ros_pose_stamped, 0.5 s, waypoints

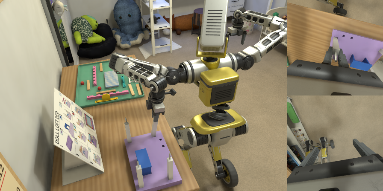R 321 -338 220, 0 0 -100, 0 -100 0, 110. L -158 379 170, 12 8 -99, -99 2 -12, 19. Base. Camera -947 581 913, 79 -16 -60, -25 -97 -8
right_pose: {position: {x: 0.3207, y: -0.3384, z: 0.2203}, orientation: {x: -1.000, y: 0.001, z: 0.000, w: 0.000}}
right_gripper: {position: 0.1100}
left_pose: {position: {x: -0.1577, y: 0.3790, z: 0.1695}, orientation: {x: -0.698, y: 0.712, z: -0.015, w: 0.071}}
left_gripper: {position: 0.0188}
base: {forward: 0.0000, left: 0.0000, turn_left: 0.000}

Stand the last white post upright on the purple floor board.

right_pose: {position: {x: 0.3203, y: -0.3383, z: 0.2205}, orientation: {x: -1.000, y: 0.001, z: 0.000, w: 0.000}}
left_pose: {position: {x: -0.1470, y: 0.3901, z: 0.1630}, orientation: {x: -0.704, y: 0.710, z: -0.015, w: 0.003}}
left_gripper: {position: 0.0098}
base: {forward: 0.0001, left: 0.0000, turn_left: 0.000}
